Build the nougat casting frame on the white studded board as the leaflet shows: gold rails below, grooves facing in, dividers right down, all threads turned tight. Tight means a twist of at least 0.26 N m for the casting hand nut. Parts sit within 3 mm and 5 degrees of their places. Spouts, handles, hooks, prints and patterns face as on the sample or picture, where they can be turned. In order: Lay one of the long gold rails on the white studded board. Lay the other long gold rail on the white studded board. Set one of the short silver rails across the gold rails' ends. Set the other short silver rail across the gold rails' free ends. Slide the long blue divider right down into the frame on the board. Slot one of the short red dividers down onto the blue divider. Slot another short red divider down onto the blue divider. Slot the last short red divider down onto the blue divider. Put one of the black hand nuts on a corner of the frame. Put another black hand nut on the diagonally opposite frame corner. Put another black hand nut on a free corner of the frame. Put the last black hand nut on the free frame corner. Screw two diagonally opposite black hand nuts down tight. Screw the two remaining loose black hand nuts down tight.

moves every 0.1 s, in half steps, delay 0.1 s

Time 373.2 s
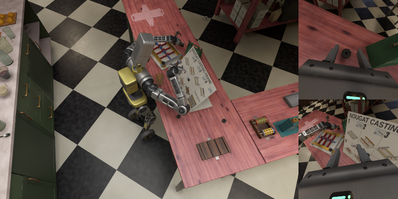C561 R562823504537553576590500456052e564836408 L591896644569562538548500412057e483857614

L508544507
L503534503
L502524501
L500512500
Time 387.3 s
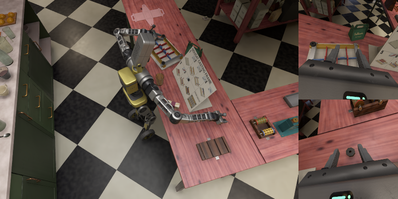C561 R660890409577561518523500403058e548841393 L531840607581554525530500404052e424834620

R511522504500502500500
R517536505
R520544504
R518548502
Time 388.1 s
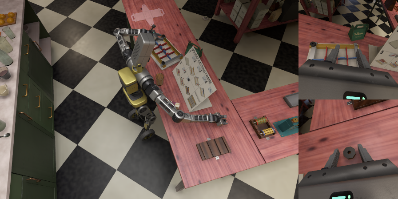C561 R665904410577561518522500403058e554849399 L531840607581554525530500404052e424834620

R500504500
hold
R500500500500502500460
R500500500500502500460
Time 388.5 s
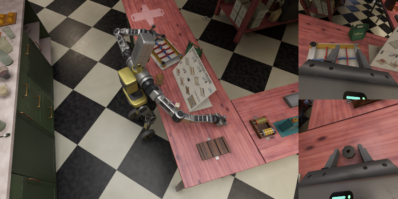C561 R665905410577561518522500403058e554849399 L531840607581554525530500404052e424834620

R500500500500500500460
R500500500500500500490
R500500500500500500490
R500500500500500500490
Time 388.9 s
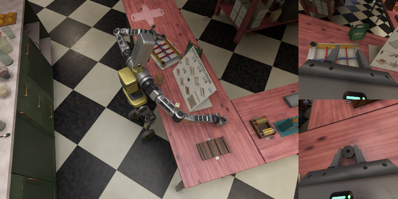C561 R665905410577561517522500402035e554849399 L531840607581554525530500404052e424834620

hold
hold
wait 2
R500484500 L496490486501504498500
R500464500 L493480468501510498500
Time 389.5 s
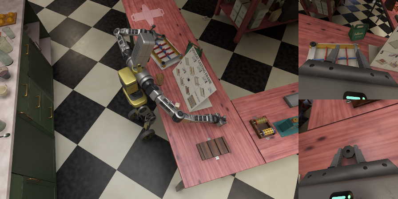C561 R665904410577561517522500402035e554849399 L531840606581553524528500404052e424834620

R499438502500498500500 L490466446498518499500
R498420506500496500500 L485456426498524499500
R498406514500492500500 L482450410500530500500
R495400523500488500500 L479450405500532500500
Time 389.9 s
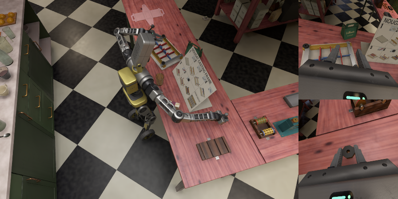C561 R664888412576561519525500403035e551843396 L528831591584553510512500401052e426832621

R492400537500482500500 L483458409500530500500
R491402548501478498500 L484468417500528500500
R490404551501476498500 L488478439500520500500
R488404551501476498500 L491486462500512500500
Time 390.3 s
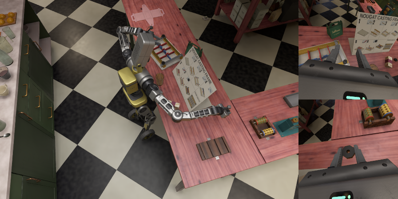C561 R662867421573561531539500408035e551840395 L524824574585553494493500400052e433829622

R488406553500474500500 L495494482500506500500
R488406553502474501500e523486520
R488406553503476499500
R486406552501476498500
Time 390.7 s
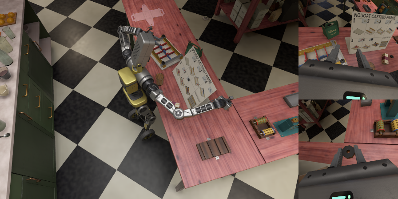C561 R660846432567560544555500417035e556837399 L524823572585553492490500400052e434828623

R479410554501474498500
R471412558501474498500 L502500501
R460420561501476498500
R451426562502476501500
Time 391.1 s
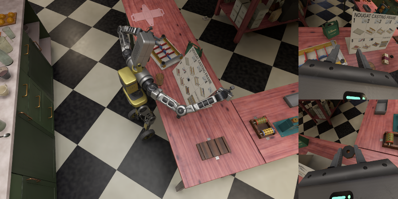C561 R653828444558559556570499428035e561833405 L524823572585553492490500400052e434828623

R438436562502476501500
R428448563503478499500
R418462560503480499500
R414474559503482499500
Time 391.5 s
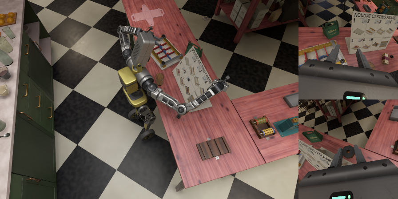C561 R638816458548558565580500441035e561832405 L524823572585553492490500400052e434828623

R409486557502484501500
R407494555502486501500
R406498552502486501500
R404502552502488501500
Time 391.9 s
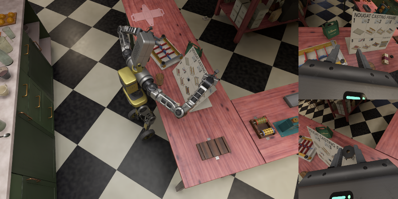C561 R619814470542557571586500449035e555833399 L524823572585553492490500400052e434828623

R404504552502488501500
R404502552503488499500
R404502552503488499500
R404502552502488501500
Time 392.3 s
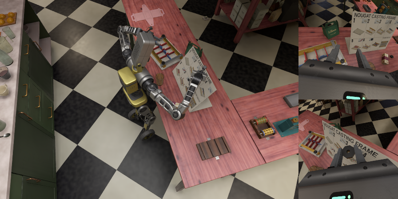C561 R598814481536556574590499457035e551833395 L524823572585553492490500400052e434828623

R404502552502486501500
R404502552502486501500
R404502552502488501500
R404500552503488499500e514490515
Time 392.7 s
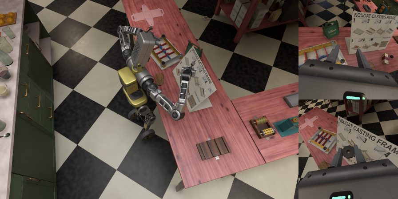C561 R577815492529555578594500465035e552832396 L524823572585553492490500400052e434828623

R404502552503488499500e521486521
R404502552502488501500e528480530
R406502552502488501500e537476541 L500500500
R407500550502488501500
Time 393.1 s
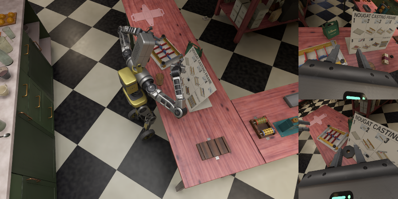C561 R556815503523554581596500473035e558828402 L524823572585553492490500400052e434829623

R415502544502488501500
R425502537502490501500
R447500529502492501500
R467500519
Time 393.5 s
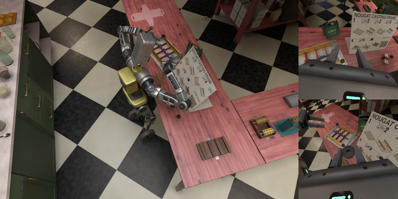C561 R541815512517553583598500480035e565822413 L524823572585553492490500400052e434829623

R483500507500498500500
hold
hold
R502500501
B500500499
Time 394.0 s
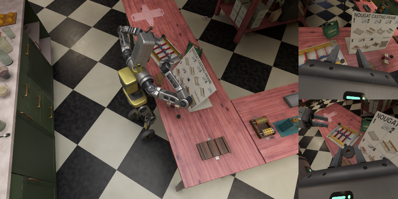C561 R538815513516553583598500481035e566820415 L524823572585553492490500400052e434829623

B500500493
B500500480
B500500465
B500500452
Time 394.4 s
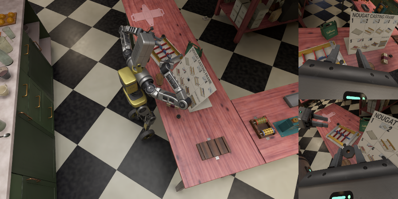C561 R539815509521553582597500475035e561820410 L528823569584553487485500401052e441829624

R500500498 L502500499500502500500 B500500441
B500500433
R500500498 L500500498 B500500428
B500500427
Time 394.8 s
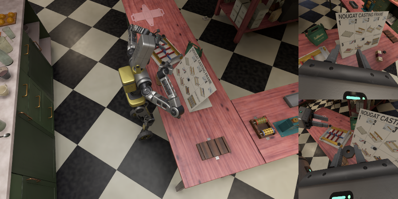C561 R540815494536553577590500457035e543820393 L541823555580553470465500406052e467829627

B500500428
B500500431
B500500438
B500500449
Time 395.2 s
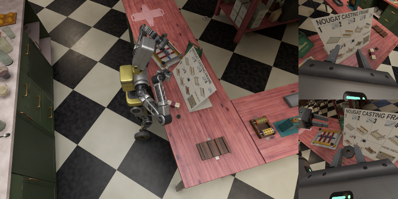C561 R539815479551553568580500440035e520821379 L552823538572553455446500416052e494829624

B500500461
B500500474
R500500502 L498500502 B499500489
B493500498
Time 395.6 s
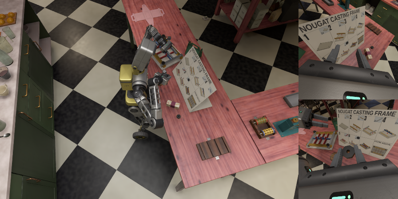C561 R537815473557553563574500433035e510821375 L555823531568553449440500420052e504829621

B481500501
R496498501 L496498501 B466500500
L494496499500498500500 B453500500
L494498501 B445500499
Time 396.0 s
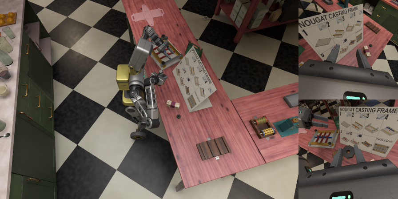C561 R524815473556553563574500433035e498820375 L542823532568553449440500420052e491829621

L498500500500500500500 B441500499
B440500499
L500500500 B444500499
B453500499
